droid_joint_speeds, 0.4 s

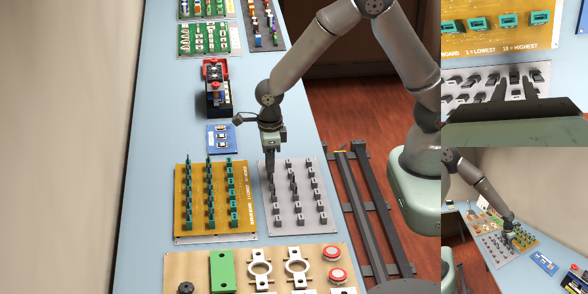R joints -6 25 -12 119 8 37 -12, 474 -35 852, 0 0 -100, 0 -100 0, 34. Torso joints 463. Base. Camera 632 1659 1984, -1 -85 -53, -100 4 -4

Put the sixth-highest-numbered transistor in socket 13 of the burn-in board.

[0.00, 0.01, 0.00, 0.00, 0.00, -0.02, 0.00, 0.69, 0.000, 0.000, 0.000, 0.000]
